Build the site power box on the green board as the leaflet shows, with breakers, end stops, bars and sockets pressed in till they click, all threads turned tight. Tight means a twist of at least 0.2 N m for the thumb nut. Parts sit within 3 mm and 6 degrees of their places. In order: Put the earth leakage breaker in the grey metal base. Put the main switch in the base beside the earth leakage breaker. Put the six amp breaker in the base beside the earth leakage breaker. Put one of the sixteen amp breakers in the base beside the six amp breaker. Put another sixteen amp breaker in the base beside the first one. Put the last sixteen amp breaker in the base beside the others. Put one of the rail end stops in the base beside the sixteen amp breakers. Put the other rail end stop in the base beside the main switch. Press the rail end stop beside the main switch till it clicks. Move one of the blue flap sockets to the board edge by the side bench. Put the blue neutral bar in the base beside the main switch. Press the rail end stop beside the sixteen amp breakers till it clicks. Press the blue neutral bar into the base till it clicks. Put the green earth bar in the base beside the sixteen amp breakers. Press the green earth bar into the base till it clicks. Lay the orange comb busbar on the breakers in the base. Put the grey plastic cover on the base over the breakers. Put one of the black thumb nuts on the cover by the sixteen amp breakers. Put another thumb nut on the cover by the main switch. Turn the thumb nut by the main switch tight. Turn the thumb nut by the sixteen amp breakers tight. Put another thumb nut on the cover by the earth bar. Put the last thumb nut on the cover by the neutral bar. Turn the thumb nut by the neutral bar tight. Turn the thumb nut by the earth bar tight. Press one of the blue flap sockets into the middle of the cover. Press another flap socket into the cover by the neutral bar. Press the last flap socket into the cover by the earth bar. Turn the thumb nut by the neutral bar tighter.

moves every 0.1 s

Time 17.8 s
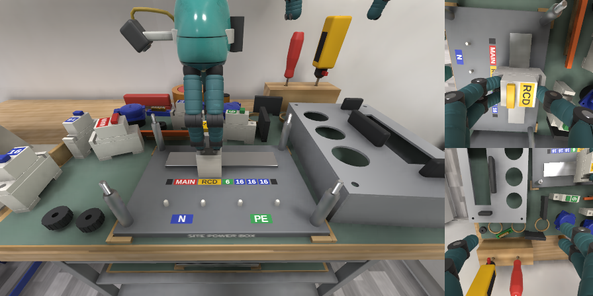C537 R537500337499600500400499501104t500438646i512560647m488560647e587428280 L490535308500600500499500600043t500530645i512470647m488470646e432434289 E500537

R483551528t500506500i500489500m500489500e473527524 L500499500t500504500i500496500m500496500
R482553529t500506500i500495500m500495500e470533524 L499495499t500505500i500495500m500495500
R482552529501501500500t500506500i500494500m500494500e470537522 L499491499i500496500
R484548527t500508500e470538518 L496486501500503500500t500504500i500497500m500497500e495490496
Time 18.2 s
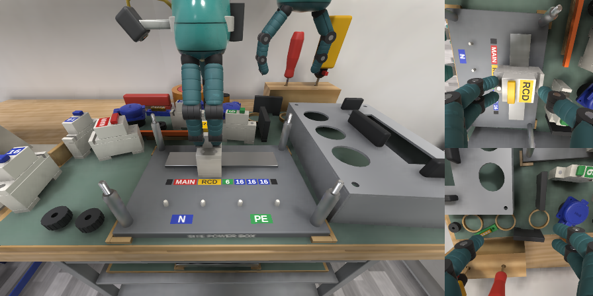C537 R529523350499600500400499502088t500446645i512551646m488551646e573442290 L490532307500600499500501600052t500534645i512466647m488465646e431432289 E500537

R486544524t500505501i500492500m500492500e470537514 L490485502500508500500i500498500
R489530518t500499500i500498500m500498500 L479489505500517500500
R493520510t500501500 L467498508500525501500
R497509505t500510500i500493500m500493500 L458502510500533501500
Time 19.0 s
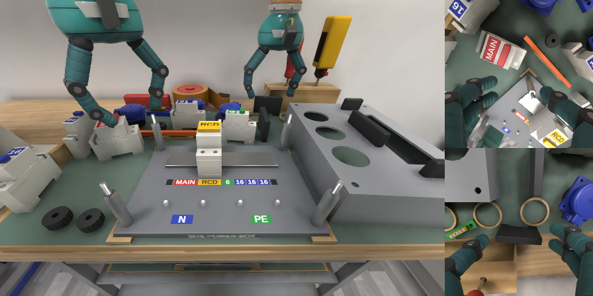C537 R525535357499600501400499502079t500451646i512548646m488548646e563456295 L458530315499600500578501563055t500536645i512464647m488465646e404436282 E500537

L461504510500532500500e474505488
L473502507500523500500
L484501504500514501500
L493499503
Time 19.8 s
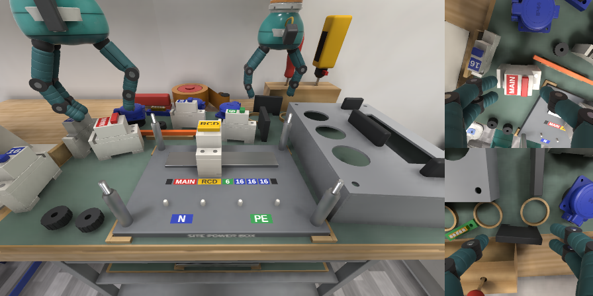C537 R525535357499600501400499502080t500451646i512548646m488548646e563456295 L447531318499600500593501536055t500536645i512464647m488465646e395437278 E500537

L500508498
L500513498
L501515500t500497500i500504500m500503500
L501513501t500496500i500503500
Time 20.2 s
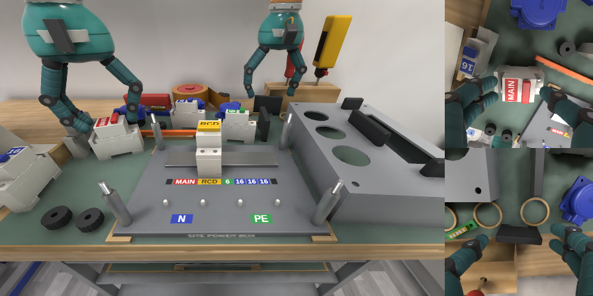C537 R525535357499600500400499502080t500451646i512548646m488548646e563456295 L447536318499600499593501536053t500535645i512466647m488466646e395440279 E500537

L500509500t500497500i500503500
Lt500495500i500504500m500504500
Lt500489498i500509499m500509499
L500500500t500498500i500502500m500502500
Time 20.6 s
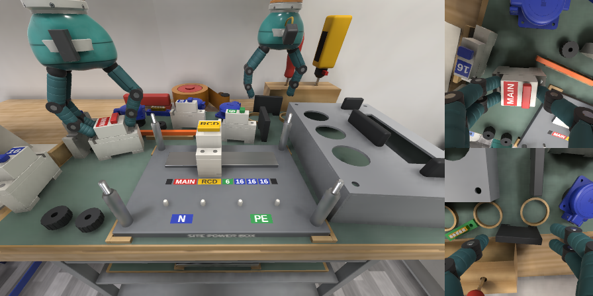C537 R525535357499600501400499502080t500451646i512548646m488548646e563456295 L447538318499600500593501536041t500529645i512471646m488471646e396441280 E500537

Lt500493499i500506499m500506499
L500501500t500488497i500510498m500509498
Lt500484495i500513497m500512497
hold
Lt500483495i500514497m500513497
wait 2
L500495500t500475491i500520494m500520494
L500486500t500470488i500524492m500524493
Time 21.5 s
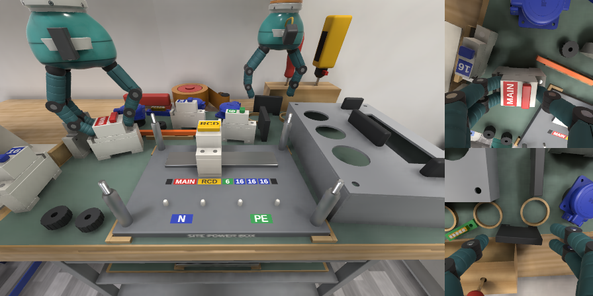C537 R525535356499600500400499502080t500451646i512548646m488548646e563456295 L447538317499600499593501536038t500527644i512472646m488472646e395441280 E500537

L501471500501502499500i500525492
L504460499500506500500t500470487m500525492
L509457497500515500500
L515461495500525500500e505483495
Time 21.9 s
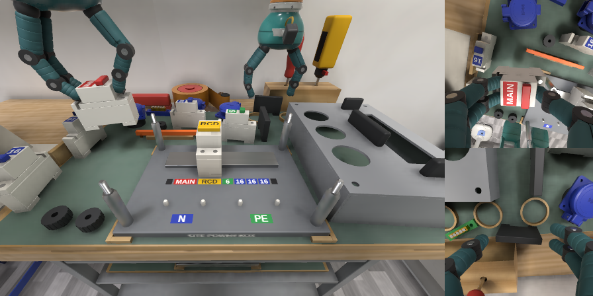C537 R526535357499600501400499502080t500451646i512548646m488548646e563456295 L450520317500600500598500520038t500527644i512472646m488472646e394435276 E500537

L520472493500534501500e510487500
L525483492500541501500e512494505
L527493491500544501500e513501509
L526499491500544501500e514503510
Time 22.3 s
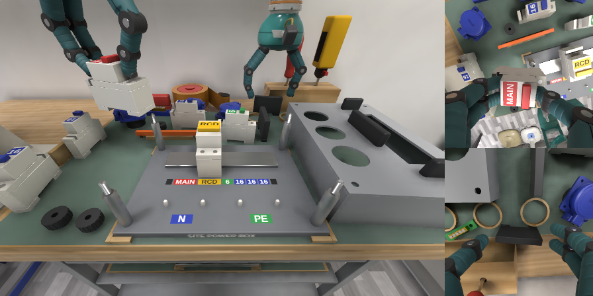C537 R525535356499600500400499502080t500451646i512548646m488548646e563456295 L459514314499600500594501467037t500527644i512472646m488472646e399432278 E500537

L525500492500543500500e514502509
L526499491500544500500
L526500490500544500500
L525502491501543500500
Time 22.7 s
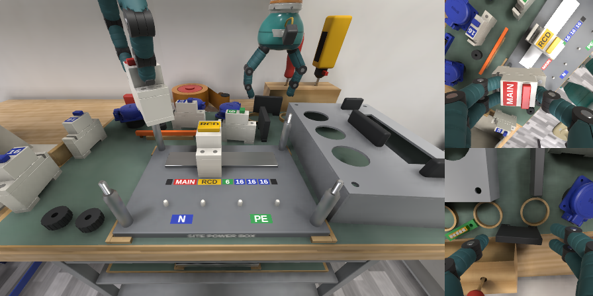C537 R525535357499600501400499502080t500451646i512548646m488548646e563456295 L472514309499600501546501411037t500527644i512472646m488472646e405433282 E500537

L523510492501539500500e516508510
L520519493500534500500e516511511
L513530496500523500500e512517511
L507536498500513500500e508519510
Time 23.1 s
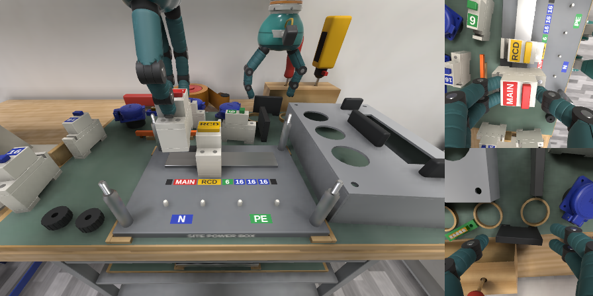C537 R525535356499600500400499502080t500451646i512548646m488548646e562456295 L479523307500600502506502400037t500527644i512472646m488472646e411439287 E500537

L503528499
L501518499500501499500
L500508500
hold
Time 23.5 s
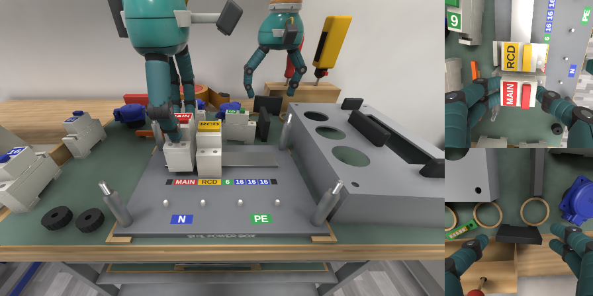C537 R525535357499600501400499502080t500451646i512548646m488548646e563456295 L480532307500600502501502400037t500527644i512472646m488472646e413444289 E500537

hold
L502499500
L503500501500501501500
L504500501
L504501501
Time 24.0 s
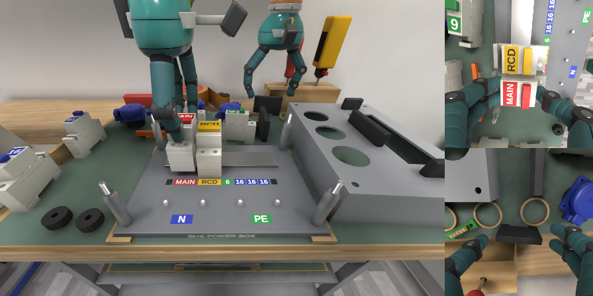C537 R525535357499600500400499502080t500451646i512548646m488548646e563456295 L481532307500600502500502400037t500527644i512472646m488472646e414444289 E500537

L502503500499500500500
L501505500
L500506500500500500500
L500507500
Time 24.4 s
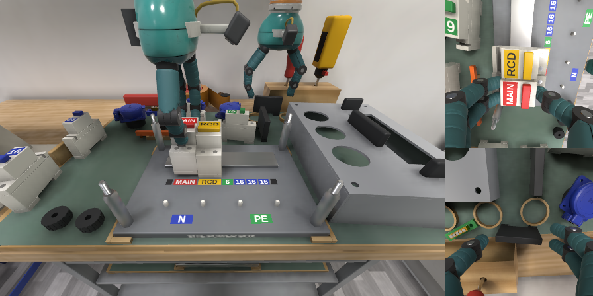C537 R525535357499600500400499502080t500451646i512548646m488548646e563456295 L481534307499600501500501400037t500527644i512472646m488472646e415446290 E500537

L500507500
L500508500
L500511500
L499513500
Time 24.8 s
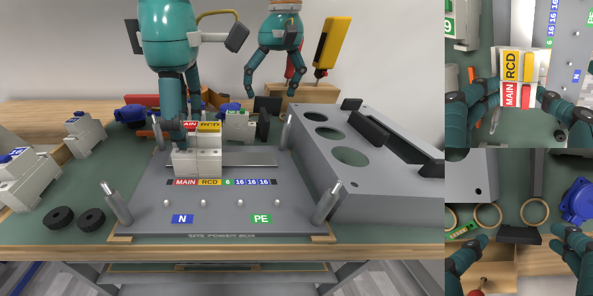C537 R525535357499600501400499502080t500451646i512548646m488548646e563456295 L482536307500600502500502400037t500526644i512472646m488472646e416447291 E500537

L499513500
L499511500
L499507500
L499502500
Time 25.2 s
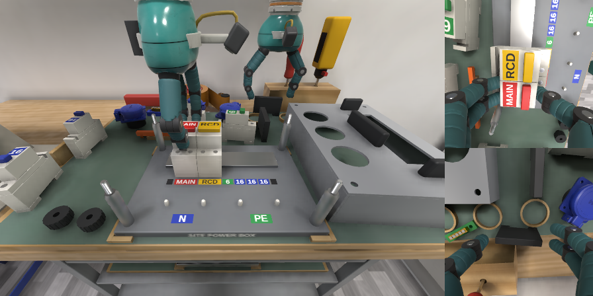C537 R525536356499600500400499502080t500451646i512548646m488548646e562457295 L482536307500600502500502400037t500527644i512472646m488472646e415447291 E500537

L500498500
L500495500
L500495500
hold
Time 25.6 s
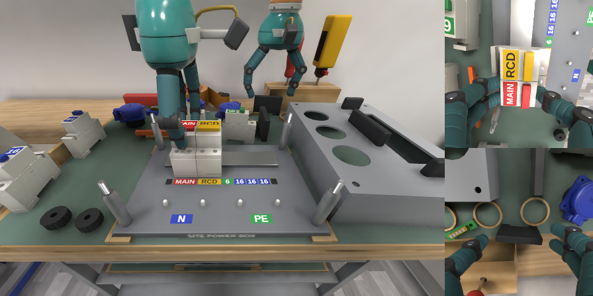C537 R525535357499600500400499502080t500451646i512548646m488548646e563456295 L481535307499600501500501400038t500527644i512472646m488472646e415446290 E500537

hold
hold
Rt500504500i500496500m500496500 L500498500t500477492i500519495m500519495
Rt500512500i500488500m500488500 L500500500t500492498i500507499m500506499
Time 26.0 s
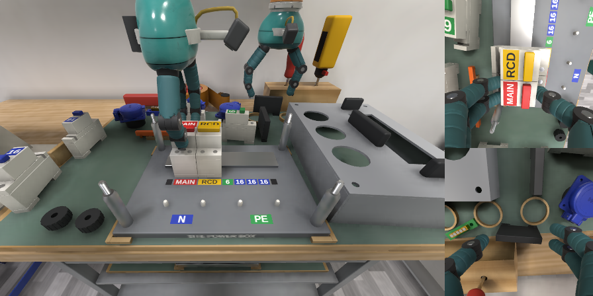C537 R525535357499600501400499502077t500453646i512547646m488547646e563456295 L481535307500600501500501400038t500527644i512472647m488472646e415446290 E500537

Ri500488500m500488500 Lt500501500i500499500m500499500
Ri500495500m500495500 Lt500502500i500498500m500498500
Ri500496500m500496500 Lt500503500i500497500m500497500
Rt500508498i500493499m500493499 L500499499t500503500i500496500m500496500
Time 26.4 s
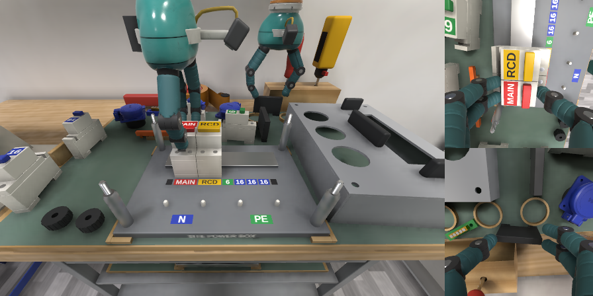C537 R525535357499600501400499502058t500463646i512538646m488538646e563456295 L481535307500600501500501400044t500531645i512470647m488470647e415447290 E500537

Rt500501500i500497500m500497500 L500494499t500505500i500495500m500495500
R499499499t500508499i500494500m500494500 L499489499500499500500t500505501
R496495496500502500500t500497501i500501501m500501501 L498483500500497500500i500497500m500497500
R492491491500504500500 L495479501500493500500e496485495
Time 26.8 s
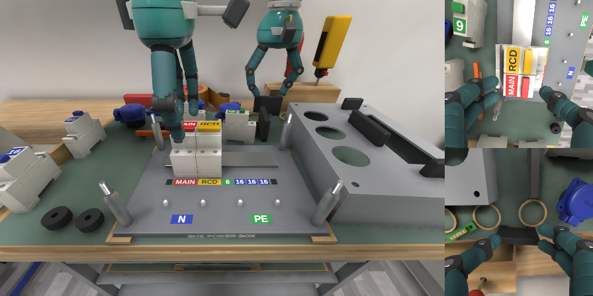C537 R524534355499600501400499504049t500467645i512533647m488533647e563455295 L481529307500600501504502400053t500536645i512465647m488466647e414444289 E500537

R486487482500506500500 L489485503500483500500e492487494
R479487472500509500500t500498500 L483494505499474500500e489493494
R471490465500512500500 L478499507499466500500
R468497461499514500500e493479495 L474501508500460500500
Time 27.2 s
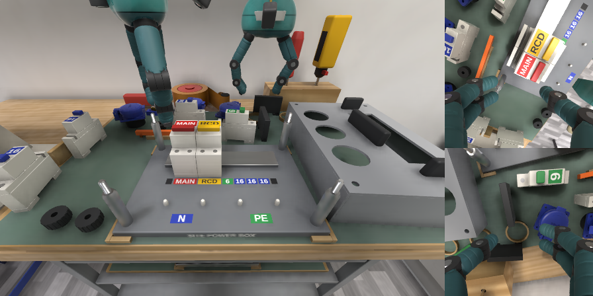C537 R514529342500600501402499519054t500464646i512535647m488535647e564446293 L473526310499600501546501411054t500536645i512465647m488465647e409439286 E500537

R470500463499513500500 L473503508500458500500
R475499469499511500500 L473502508500458500500
R483501478499508500500 L473503507499457500500
R489500487500504501500 L473503508499457500500e486497491
